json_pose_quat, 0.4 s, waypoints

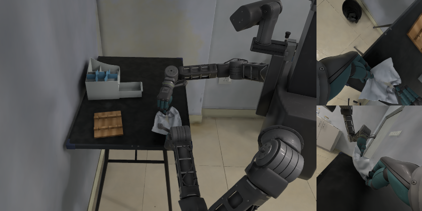R 534 -183 803, -7 45 -89, -2 89 45, 0, tips 15 44 123, 16 57 127, 6 45 63, -10 43 56. L 452 -37 826, 27 -93 -25, -13 -30 95, 0, tips 18 -46 125, 22 -58 128, 5 -38 121, -13 -47 122. Base. Camera 175 897 1737, 27 -74 -61, -94 -35 2
{"right": {"position": [0.534, -0.183, 0.803], "rotation": [0.032, 0.016, -0.972, -0.233], "gripper": 0.000, "thumb": [0.015, 0.044, 0.123], "index": [0.016, 0.057, 0.127], "middle": [0.006, 0.045, 0.063], "ring": [-0.010, 0.043, 0.056]}, "left": {"position": [0.452, -0.037, 0.826], "rotation": [0.592, 0.791, 0.028, 0.150], "gripper": 0.000, "thumb": [0.018, -0.046, 0.125], "index": [0.022, -0.058, 0.128], "middle": [0.005, -0.038, 0.121], "ring": [-0.013, -0.047, 0.122]}, "base": [0.000, 0.000, 0.000]}

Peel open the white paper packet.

{"right": {"position": [0.534, -0.187, 0.799], "rotation": [0.033, 0.012, -0.940, -0.340], "thumb": [0.021, 0.081, 0.098], "index": [0.027, 0.008, 0.094]}, "left": {"position": [0.451, -0.035, 0.826], "rotation": [0.591, 0.792, 0.029, 0.151], "thumb": [0.022, -0.091, 0.095], "index": [0.018, -0.021, 0.109], "middle": [0.006, -0.034, 0.118]}}
